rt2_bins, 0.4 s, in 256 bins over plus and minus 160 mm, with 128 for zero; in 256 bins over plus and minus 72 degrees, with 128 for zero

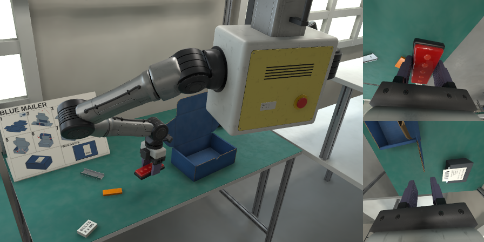R 499 -177 1069, 0 0 -100, 95 30 0, 31. L 245 277 921, -4 10 -99, -92 -39 0, 49. Base. Camera -767 589 1733, 80 -34 -49, -35 -93 7

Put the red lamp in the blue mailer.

0 128 128 128 128 128 128 170 158 64 136 128 128 122 139 128 128 128
